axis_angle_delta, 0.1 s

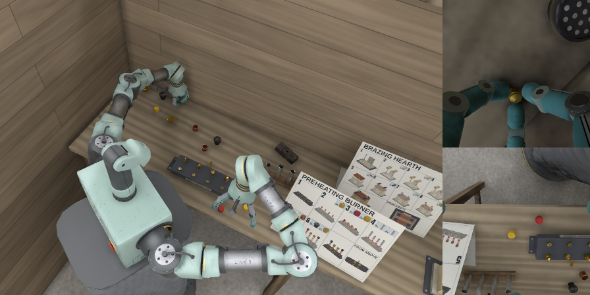R 343 -170 1159, 0 0 -100, 0 100 0, 142, tips 0 -82 147, 71 41 147, -71 41 147. L 565 578 867, 13 7 -99, -9 99 6, 15, tips 0 16 147, 14 -8 147, -13 -8 147. Base. Camera -100 -503 2232, 40 42 -81, 81 -58 10

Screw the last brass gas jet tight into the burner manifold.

right position: 0.0 0.0 0.0
left position: 0.0 0.0 0.0; gripper: 0.6; thumb: 0.0 -0.5 0.0; index: -0.5 0.2 0.0; middle: 0.5 0.3 0.0
base: 0.0 0.0 0.0
